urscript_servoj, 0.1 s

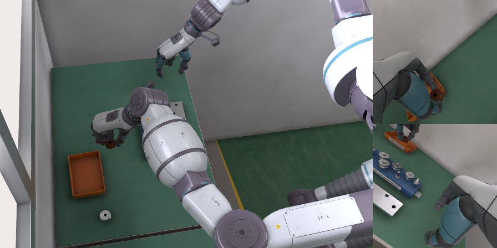R joints 26 121 -19 122 76 -17 40, 613 -480 89, 3 1 -100, 99 16 3, 34, tips 21 21 153, 21 96 155, 9 54 93. L joints 118 9 -86 83 49 -77 68, 844 -199 93, 3 0 -100, -99 16 -3, 13, tips 21 -35 153, 23 -82 154, 9 -56 79. Torso joints 333. Camera 805 627 1265, -14 -59 -80, -99 16 6
servoj([0.4577, 2.1136, -0.3328, 2.1252, 1.3225, -0.2919, 0.7067]) # right
rq_move(182) # right
set_thumb([0.021, 0.021, 0.153]) # right
set_index([0.021, 0.096, 0.155]) # right
set_middle([0.009, 0.054, 0.093]) # right
servoj([2.0664, 0.1590, -1.5009, 1.4449, 0.8546, -1.3376, 1.1802]) # left
rq_move(227) # left
set_thumb([0.021, -0.035, 0.153]) # left
set_index([0.023, -0.082, 0.154]) # left
set_middle([0.009, -0.056, 0.079]) # left
set_torso([0.333])

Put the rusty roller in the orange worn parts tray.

servoj([0.4576, 2.1136, -0.3326, 2.1257, 1.3224, -0.2930, 0.7074]) # right
set_middle([0.009, 0.055, 0.093]) # right
servoj([2.0593, 0.1983, -1.4937, 1.3667, 0.8849, -1.2262, 1.0442]) # left
rq_move(255) # left
set_thumb([0.023, -0.048, 0.150]) # left
set_index([0.025, -0.071, 0.152]) # left
set_middle([0.009, -0.055, 0.080]) # left
